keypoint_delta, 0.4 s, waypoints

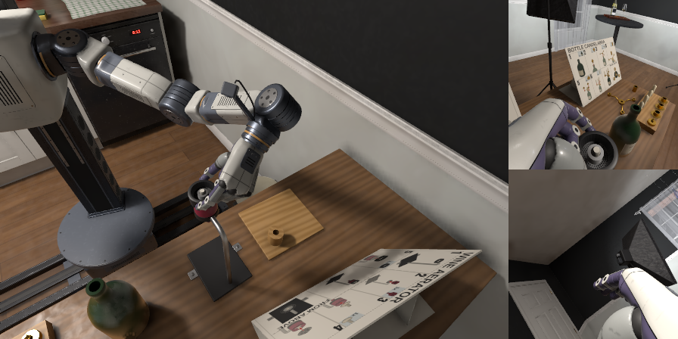R -499 169 363, 100 -5 -6, -7 -43 -90, 96, tips 15 -12 123, 21 106 124, 4 106 125, -13 107 122, -28 104 102. L -95 465 357, -70 71 -1, -1 0 100, 34, tips 16 -13 124, 16 -79 125, 6 -45 62, -10 -43 56, -22 -42 51. Camera 780, 1 74 67, 100 -2 0

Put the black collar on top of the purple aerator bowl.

R500500500500500500500500500 L490493515508516475533517468t500504500i500495500m500500501r500500500l500500500
